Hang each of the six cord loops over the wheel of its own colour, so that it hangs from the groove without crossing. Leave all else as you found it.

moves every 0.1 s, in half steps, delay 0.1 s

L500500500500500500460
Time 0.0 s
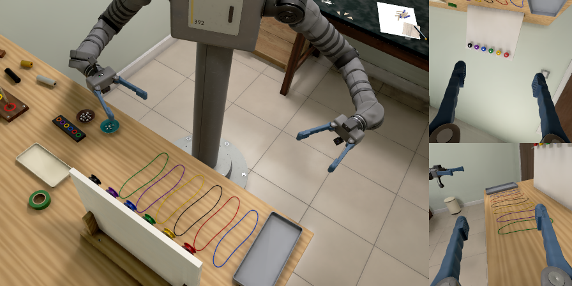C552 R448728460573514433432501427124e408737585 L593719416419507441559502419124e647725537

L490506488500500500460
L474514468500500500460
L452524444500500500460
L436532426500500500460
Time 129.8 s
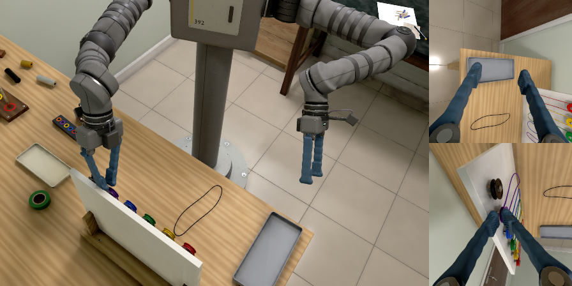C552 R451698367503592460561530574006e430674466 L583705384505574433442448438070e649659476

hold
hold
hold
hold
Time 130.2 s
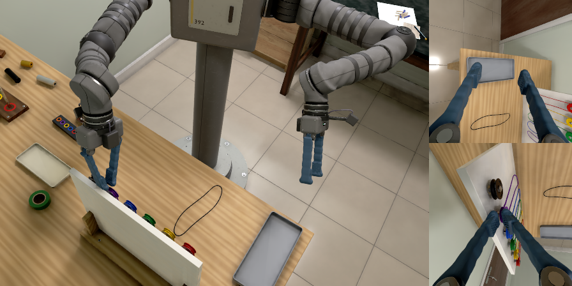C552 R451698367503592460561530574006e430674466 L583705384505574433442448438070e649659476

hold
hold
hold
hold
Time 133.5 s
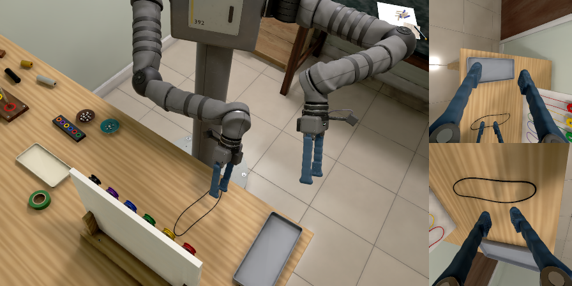C552 R524756398488589455557543570036e462710472 L583705384505574433442448438070e649659476

hold
R490520510
R482536518
R480550518
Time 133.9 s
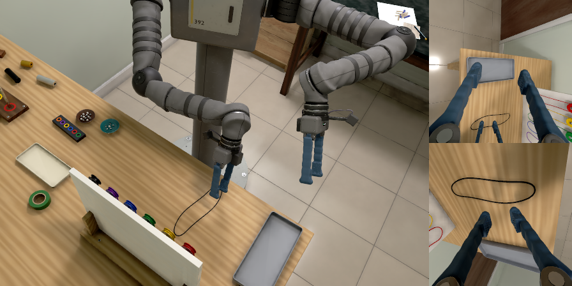C552 R524757399488589455557543570036e462710472 L583705384505574433442448438070e649659476

R486546512
R496538506
R498528504
R506516510
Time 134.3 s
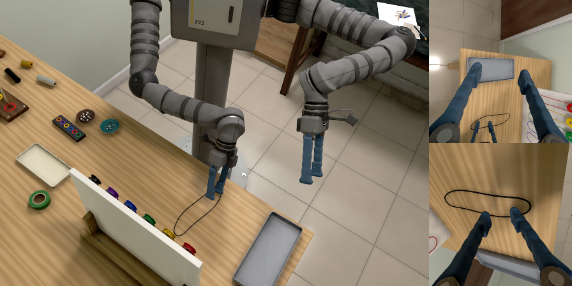C552 R522765401488589455557543570036e458715475 L583705384505574433442448438070e649659476

R514508522
R524504534
R530502544
R534502550
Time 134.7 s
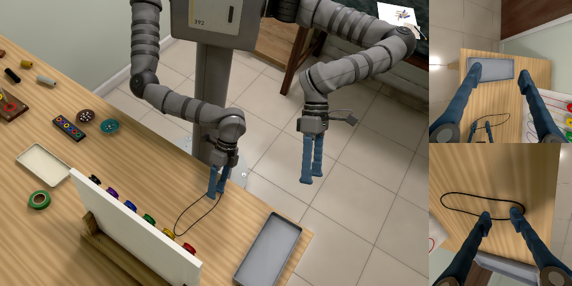C552 R523767404488588455557543570035e459717476 L583705384505574433442448438070e649659476

R536504552
R534504550
R532504546
R526504538
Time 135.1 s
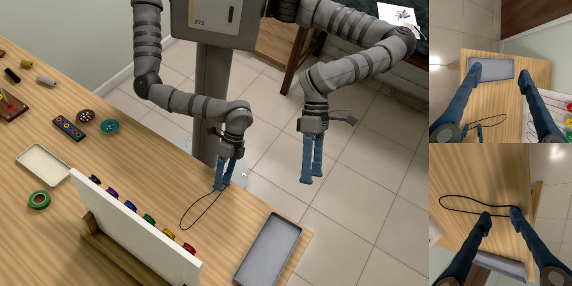C552 R529767412488588454557544570035e462720478 L583705384505574433442448438070e649659476

R520502528
R512494516
R508486512
R506484512
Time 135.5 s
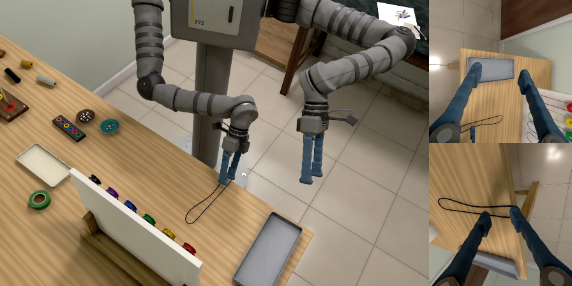C552 R532767418488588455557543570036e464722479 L583705384505574433442448438070e649659476

R510496522
R512524522
R508546516
R502542506
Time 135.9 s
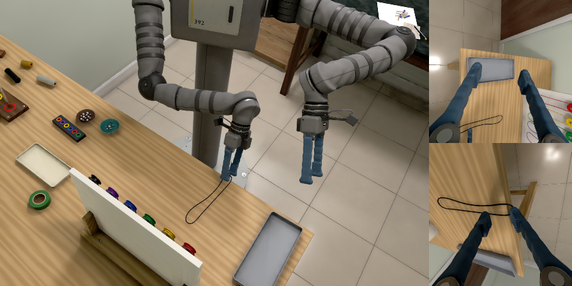C552 R534766421489589455557543570036e465723480 L583705384505574433442448438070e649659476

R500522502
hold
R500502500500500500464
hold
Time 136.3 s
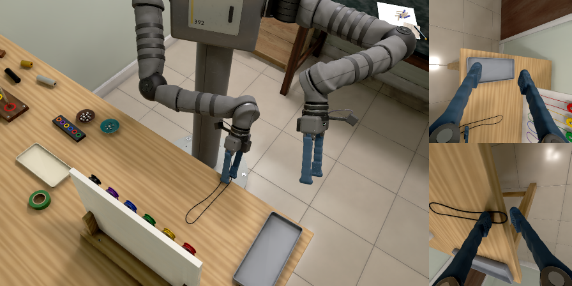C552 R534771422488589455557543570036e465724482 L583705384505574433442448438070e649659476

hold
hold
hold
hold
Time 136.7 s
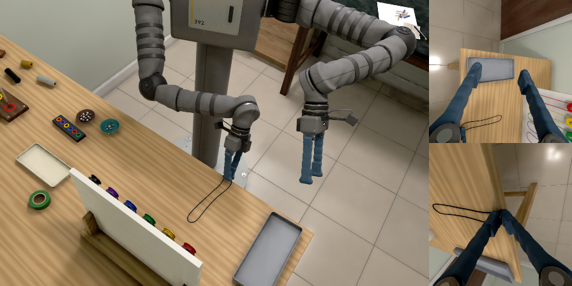C552 R534770421488588455557544570000e465724481 L583705384505574433442448438070e649659476

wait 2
R498496498
R496480494e496488490
R490452488
R488424480
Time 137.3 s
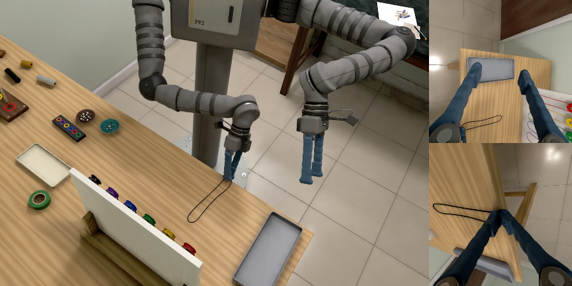C552 R534769421488589455557543570000e465723481 L583705384505574433442448438070e649659476

R484404474
R480392470
R474386464
R472386458
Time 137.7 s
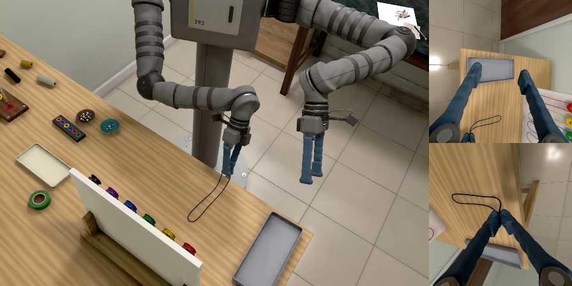C552 R531754417489589455557543570000e464718477 L583705384505574433442448438070e649659476

R470392456498502500500
R470398454e482428462
R470410456498500498500e472420460
R468422454e472426466
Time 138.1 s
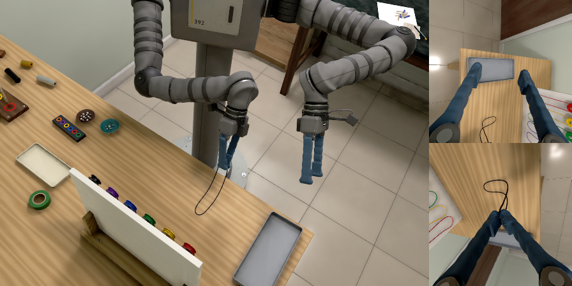C552 R526734409489588455557543570000e463709471 L583705384505574433442448438070e649659476

R470438456500500498500e482448478
R470448456
R468458454498500498500
R468464456
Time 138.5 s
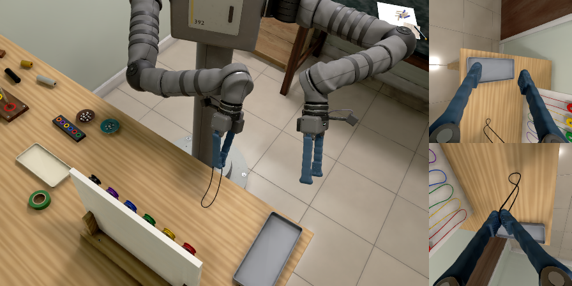C552 R521722401490588454558543570000e459697466 L583705384505574433442448438070e649659476

R462468458
R454468460498500498500
R442466464
R430464468498500498500
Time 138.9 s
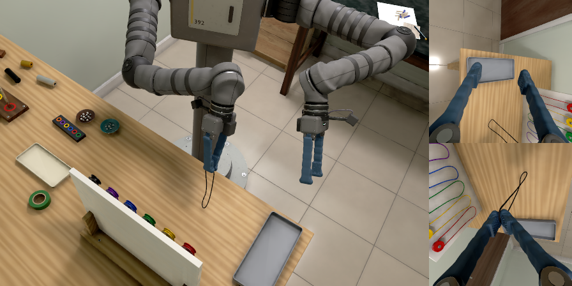C552 R514716394490588454558543569000e456693465 L583705384505574433442448438070e649659476

R418458472498500498500
R408454474
R396458478498500498500
R388466480e430498510
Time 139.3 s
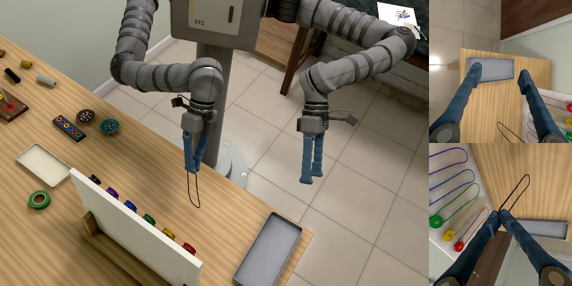C552 R500709388492588453558543569000e447690465 L583705384505574433442448438070e649659476

R380472482498502498500
R380474484
R380476484
R382474484498500500500
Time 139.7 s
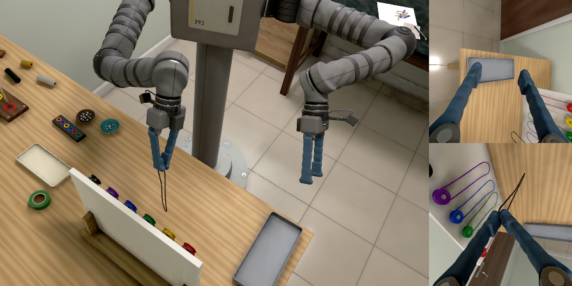C552 R479703385493587452559543568000e434690467 L583705384505574433442448438070e649659476

R390476484
R400478486498500498500e454498516
R418482488
R432486490
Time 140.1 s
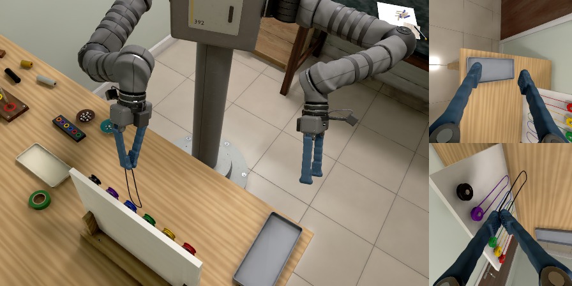C552 R460699382493587451559543568000e424688470 L583705384505574433442448438070e649659476

R448490494
R462492496498500500500
R478496498
R490498498
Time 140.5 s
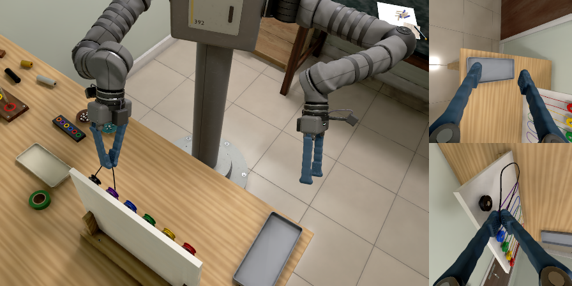C552 R449696381494587451560542568000e419688472 L583705384505574433442448438070e649659476

hold
hold
hold
hold
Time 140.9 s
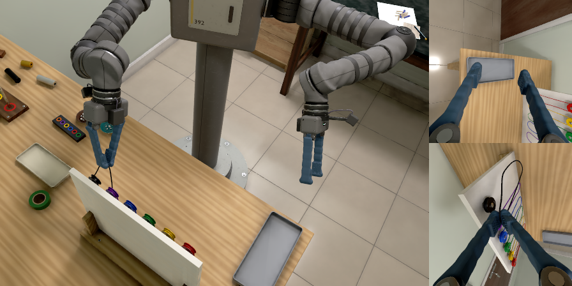C552 R448696380494587451560543568000e418688472 L583705384505574433442448438070e649659476

hold
hold
R500500500500500498500
hold
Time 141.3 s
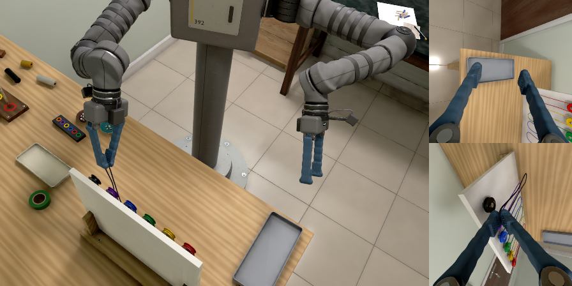C552 R448696380494587451560543568000e419688472 L583705384505574433442448438070e649659476

hold
hold
hold
hold
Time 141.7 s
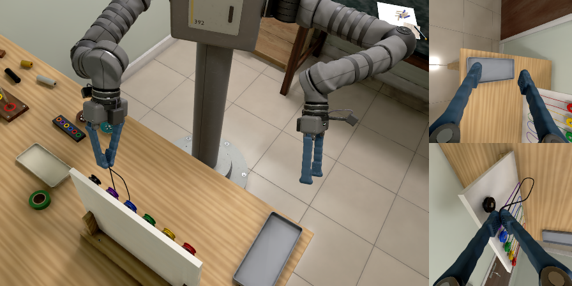C552 R448696380495587450560542568000e418688472 L583705384505574433442448438070e649659476

hold
hold
hold
hold
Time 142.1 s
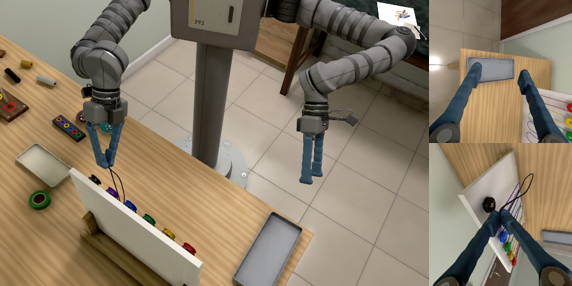C552 R448696380495587451560542568000e418688472 L583705384505574433442448438070e649659476

hold
hold
hold
hold
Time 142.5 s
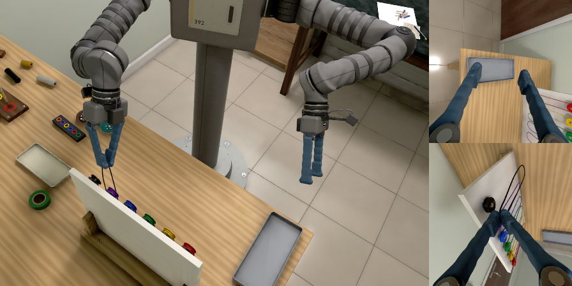C552 R448696380495587451560542568000e418688472 L583705384505574433442448438070e649659476

hold
hold
hold
hold
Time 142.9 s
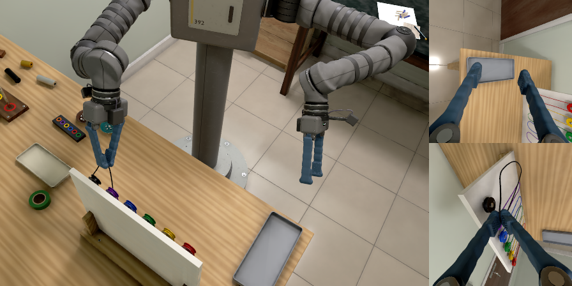C552 R448696380495587451560542568000e418688472 L583705384505574433442448438070e649659476

hold
hold
hold
hold
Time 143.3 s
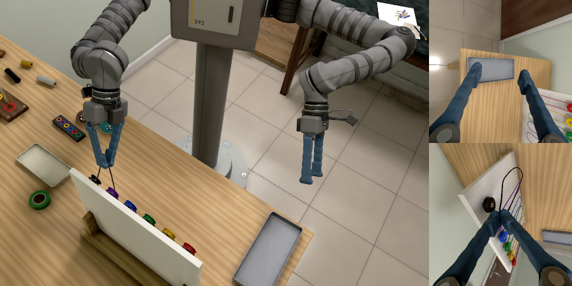C552 R448696380495587451560542568000e418688472 L583705384505574433442448438070e649659476

hold
hold
hold
hold
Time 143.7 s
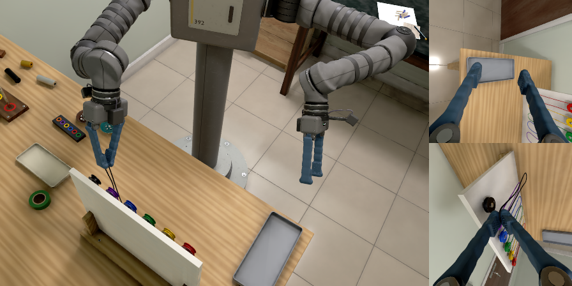C552 R448696380495587451560542568000e418688472 L583705384505574433442448438070e649659476

hold
hold
hold
hold
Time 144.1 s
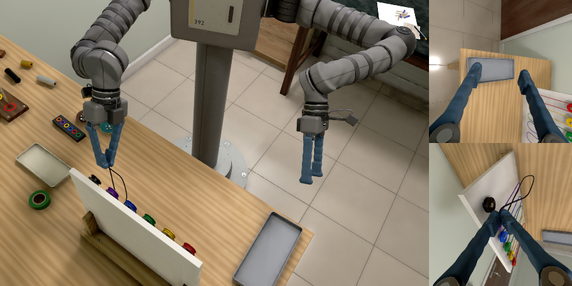C552 R448696380495587451560542568000e418688472 L583705384505574433442448438070e649659476

hold
hold
hold
hold
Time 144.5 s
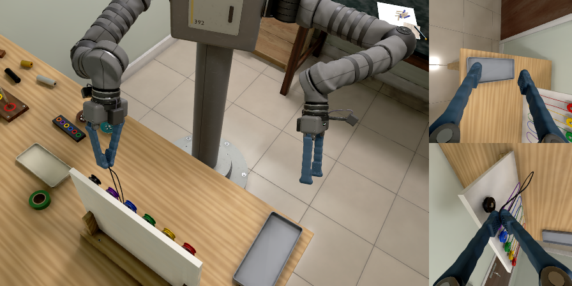C552 R448696380495587451560542568000e418688472 L583705384505574433442448438070e649659476

hold
hold
hold
hold
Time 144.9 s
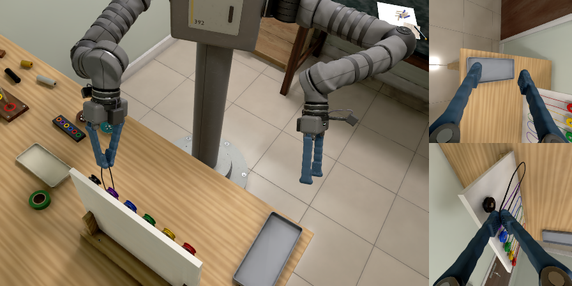C552 R448696380495587451560542568000e418688472 L583705384505574433442448438070e649659476

hold
hold
hold
hold
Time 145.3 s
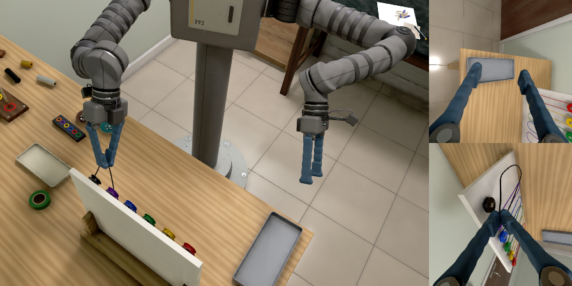C552 R448696380495587451560542568000e418688472 L583705384505574433442448438070e649659476

hold
hold
hold
hold
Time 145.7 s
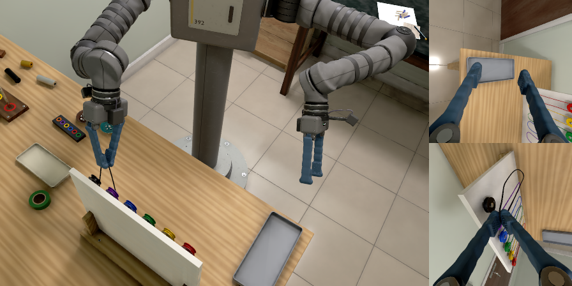C552 R448696380495587451560542568000e418688472 L583705384505574433442448438070e649659476

hold
hold
hold
hold
